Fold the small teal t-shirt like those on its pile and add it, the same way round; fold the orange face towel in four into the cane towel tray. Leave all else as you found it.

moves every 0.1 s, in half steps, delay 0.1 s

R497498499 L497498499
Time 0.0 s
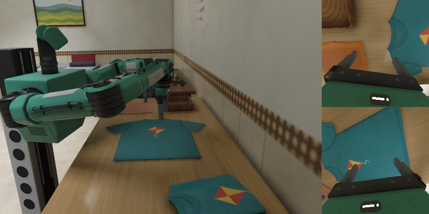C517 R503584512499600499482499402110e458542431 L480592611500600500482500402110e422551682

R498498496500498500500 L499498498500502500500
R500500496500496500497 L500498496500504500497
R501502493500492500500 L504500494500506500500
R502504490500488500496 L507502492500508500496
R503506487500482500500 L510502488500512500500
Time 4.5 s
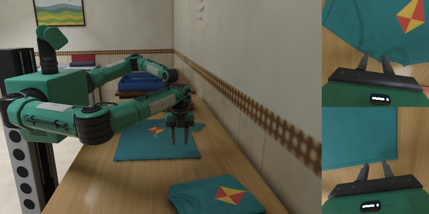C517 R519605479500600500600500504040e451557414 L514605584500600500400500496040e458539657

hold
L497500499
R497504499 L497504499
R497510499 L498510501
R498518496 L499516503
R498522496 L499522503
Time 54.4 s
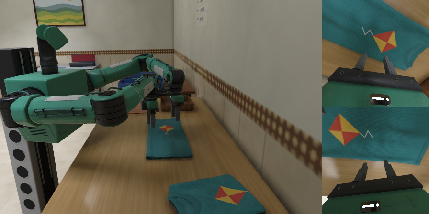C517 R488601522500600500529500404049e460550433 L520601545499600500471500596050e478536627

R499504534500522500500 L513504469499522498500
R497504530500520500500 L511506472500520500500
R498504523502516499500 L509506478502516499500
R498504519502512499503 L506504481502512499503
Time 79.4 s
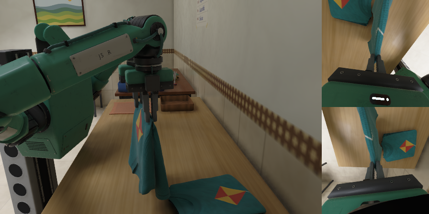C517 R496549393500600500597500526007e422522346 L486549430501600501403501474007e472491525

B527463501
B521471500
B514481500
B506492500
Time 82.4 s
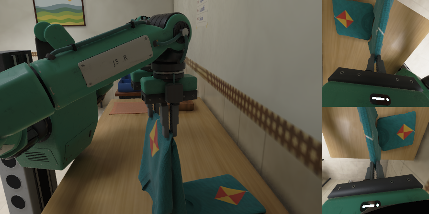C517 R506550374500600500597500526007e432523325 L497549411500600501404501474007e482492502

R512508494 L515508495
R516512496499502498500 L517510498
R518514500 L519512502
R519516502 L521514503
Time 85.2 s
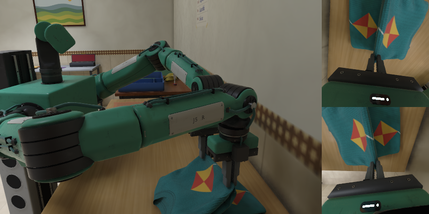C517 R544588381500600500597500525007e460535339 L535587418500600500403500475007e501516503

R526526507 L526526512
R526526507 L527526509
R524524508 L527526509
R525524510 L525524510
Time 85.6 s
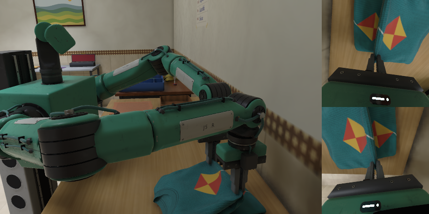C517 R550593383500600500597500525007e465538343 L542593420500600500403500475007e503521503

R525524510 L525522510e505520493
R524522508 L525524510
R524522508 L522522509
R524522508 L522522509
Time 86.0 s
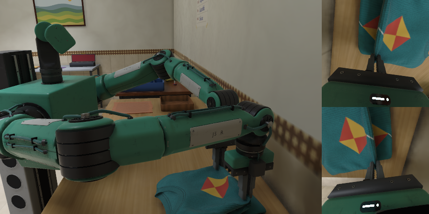C517 R555599385500600500597500525007e469541347 L547599422500600500403500475007e504525502

R522520509 L522520509
R520516508 L520516508
R517512507 L517514507
R514510506 L514510506
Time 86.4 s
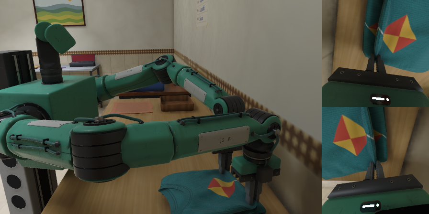C517 R561604386500600500597500525007e473544351 L552603423500600500403500475008e506530502

R512508505 L512510505
R509506504 L510508506
R506506504 L507506505
R505504502 L504504504
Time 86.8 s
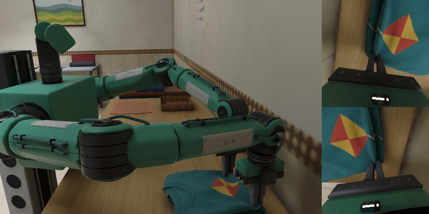C517 R563606387500600500597500525007e475546354 L555606424500600500403500475008e507532501

L502504504
hold
hold
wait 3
R502498504 L504498504
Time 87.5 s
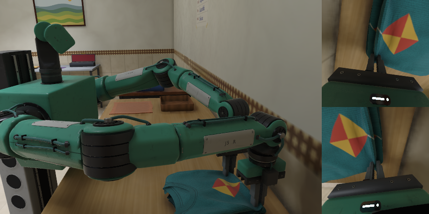C517 R564606387500600500597500525007e476546355 L556606424500600500403500475008e507533501

R504492503e505492511 L504494504
R504490504 L505492506
R504490504500500500517 L504490504499500498516
R504492503 L504492504
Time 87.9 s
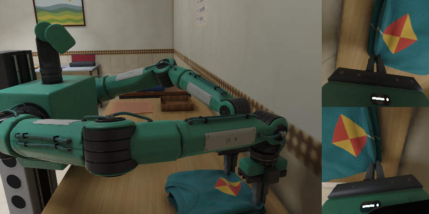C517 R565605387500600500597500525010e476544356 L557605424500600500403500475008e507533501

R504494503 L504494503
L502496504
R502496504 L502496504
R502494504
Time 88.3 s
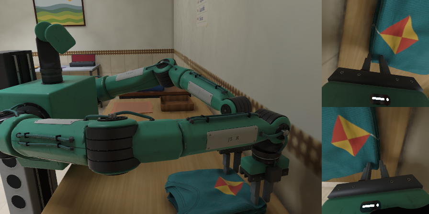C517 R566605387500600500597500525024e477544357 L558604424500600500403500475024e507533501

L499494503
R499494503 L499492503
R498492501 L499490503
R498488501 L499490503
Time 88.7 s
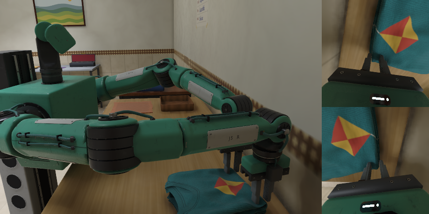C517 R567604387500600500597500525024e477544358 L558603425500600500403500475024e507533501

R499488503 L498490501
R497486504 L496486502e497498490
R497482504499500498503 L496482502500500500503e495496491
R496474502 L497476504e497496490
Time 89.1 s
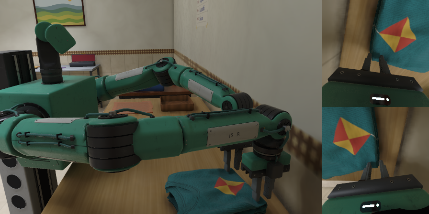C517 R567602388500600500597500525025e477543358 L558601424500600500403500475024e506532501

R498470501 L497472504e496496493
R498468501 L497468504
R496468502498500501503 L497468504500500500504
R491468500 L493468504
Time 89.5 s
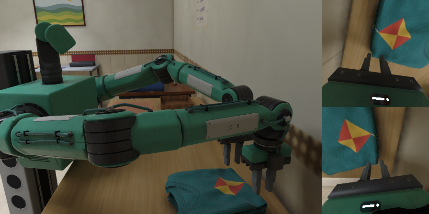C517 R567596387501600500597499525030e477541358 L558595425500600500403500475031e505529501

R488468499 L487468505
R484468495 L481468507
R478468491500500500503 L475470508500500500503
R471468488 L469470509e494474514
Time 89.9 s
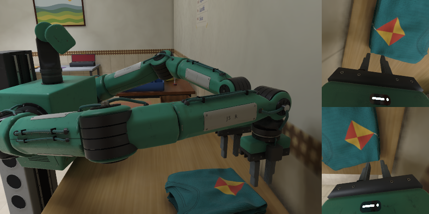C517 R564589386500600499597500525033e475538357 L556589425500600500403500474034e504525502

R468468485 L462470510e491468518
R462468483 L455470514
R457470481501500502504e472484471 L451470514500500500503
R453470479 L449470515
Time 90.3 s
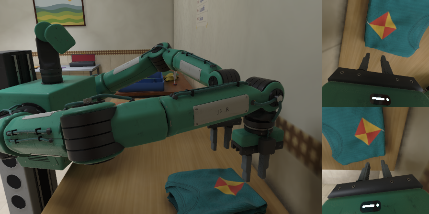C517 R557583382500600499597500525037e470535350 L547583427500600500403500474037e502518507

R451470478500500500500 L443472515
R450472476 L441472516e488470526
R450474476 L443474515500500500503e487470522
R455476478 L448478513e489476519
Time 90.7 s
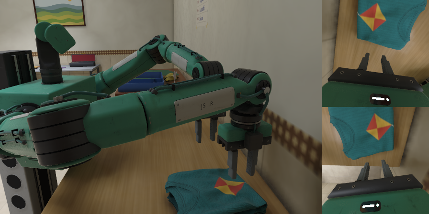C517 R547577377500600500597500525037e462531342 L536577430501600500403501474040e500510514

R462480483500500500503 L454482512e492482515
R472488489 L467488510e494488510
R480490492 L478492509
L489494505
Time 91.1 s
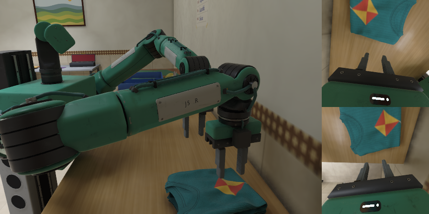C517 R540574373501600500597499525040e455530336 L527574431501600500403501474040e497504518

hold
hold
hold
R496498502
hold
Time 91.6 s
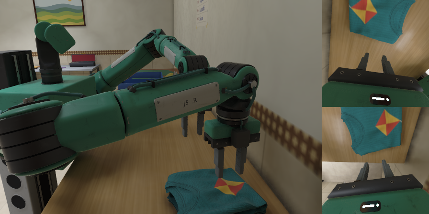C517 R540574373500600500597500525040e454530335 L527574432500600500403500474040e497504519

hold
hold
R495498507500502500500 L498500505500502500500
R489500514500504500500 L496500511500504500500
R483502524500508500500 L498502519500508500500
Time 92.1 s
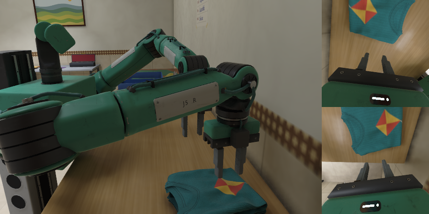C517 R539574373500600500597500525040e454530335 L527574432500600500403500475040e497504519

R479502533500510500500 L499502525500512500500
R473504540500514500500 L498506532500514500500
R468506548500516500500e498494501 L497508538500516500500
R463508555500520500500e496490502 L498508544500520500500e506504538
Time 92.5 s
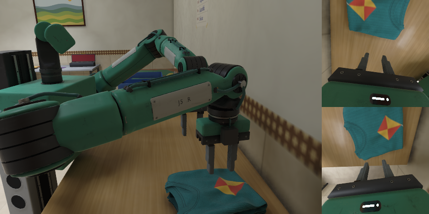C517 R535575379500600500598500517040e453530335 L526575436500600500401500483040e498504524

R456508560501522502500 L498508548500522500500e505506540
R454508564501524502500 L498508550500522500500e506510544
R455510565500524500500 L498510550500524500500e507512546
R455510565500524500500 L498510550500524500500e506512546
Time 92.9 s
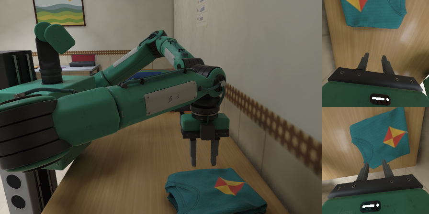C517 R526577391500600500600500501040e452528335 L526577446500600500400500498040e499505533

R455510565501524502500 L496510549500524500500e505512545
R455510565501524502500 L498510548500524500500e505514545
R455510565500524500500 L498510550500524500500e503514546
R456510565500524500500 L498510550500524500500e502516544
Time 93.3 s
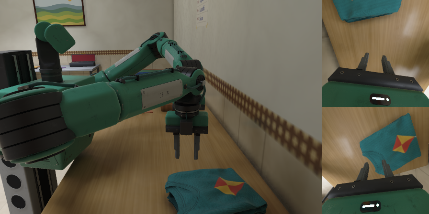C517 R517580405500600499599500483040e453525337 L526580456501600500401501516040e499507544

R454510564503524501500 L497510551500524500500e500516545
R454510564503524501500 L497510551500524500500e499516543
R454510564500522500500 L498510550500524500500e498516544
R455510565500522500500 L498510550500524500500e497516542
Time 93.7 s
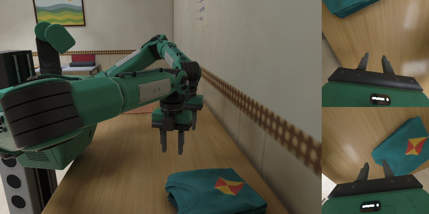C517 R508582418500600500594500466040e456523340 L526582467500600500406501534040e499510554

R456510565501524502500 L498510548500524500500
R456510563501524502500 L498510548500522500500
R454512564500524500500 L498510548500522500500
R454510564500524500500 L498510548500524500500
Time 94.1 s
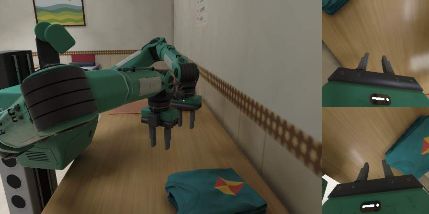C517 R498585432500600499587500450040e460519347 L526585477500600499413500550040e497513564

R456508560502524499500e522478543 L498510548502524499500e490514539
R460508554503520501500e519480542 L498508544502520499500
R464508548501518502500 L498506537500518500500
R471508539500516500500 L497506529500516500500
